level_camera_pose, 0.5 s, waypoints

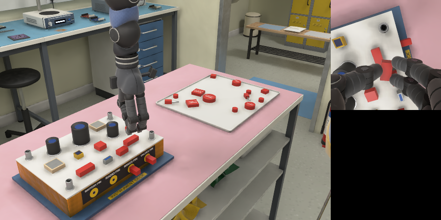R -97 469 812, 1 100 -1, 48 -2 -88, 12, tips 0 -17 176, 15 18 178, -15 17 178. Base. Camera 616, 0 46 89, 100 0 0
R476617453501600499548498412012t500500500i500500500m500500500 B500500500

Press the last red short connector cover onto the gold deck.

R461623433501600500578499438000t500521489i500481493m500482493
